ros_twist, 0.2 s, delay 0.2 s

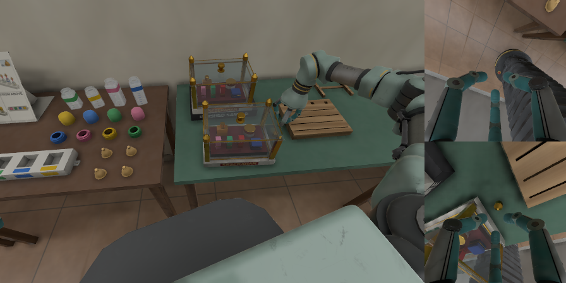R 498 -478 97, 3 14 -99, -96 -27 -7, 34, tips 0 -25 146, 21 13 146, -22 13 147. L 299 344 273, 0 0 -100, 67 -74 0, 34, tips 0 25 146, 21 -13 147, -22 -13 147. Base. Camera 93 -26 637, 58 -21 -79, -34 -94 0

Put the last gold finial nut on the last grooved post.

right_twist: {linear: {x: 0.000, y: -0.001, z: -0.006}, angular: {x: 0.00, y: 0.00, z: 0.00}}
right_gripper: {position: 0.034}
right_thumb: {thumb_x: 0.000, thumb_y: 0.000, thumb_z: 0.000}
right_index: {index_x: 0.000, index_y: 0.000, index_z: 0.000}
right_middle: {middle_x: 0.000, middle_y: 0.000, middle_z: 0.000}
left_twist: {linear: {x: 0.000, y: 0.000, z: 0.000}, angular: {x: 0.00, y: 0.00, z: 0.00}}
left_gripper: {position: 0.034}
left_thumb: {thumb_x: 0.000, thumb_y: 0.000, thumb_z: 0.000}
left_index: {index_x: 0.000, index_y: 0.000, index_z: 0.000}
left_middle: {middle_x: 0.000, middle_y: 0.000, middle_z: 0.000}
cmd_vel: {linear: {x: 0.000, y: 0.000}, angular: {z: 0.00}}
